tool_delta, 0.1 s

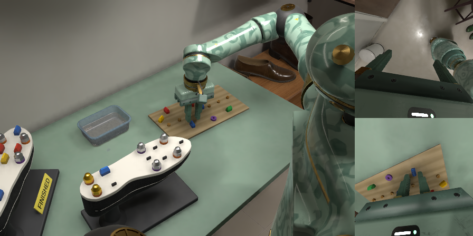R 65 741 861, 0 100 -1, -91 -1 -42, 22. L 43 487 -127, 0 100 0, 23 0 97, 110. Base. Camera 787, 1 66 75, 100 -2 0

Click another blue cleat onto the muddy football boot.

R501500505 L500500500 B500500500
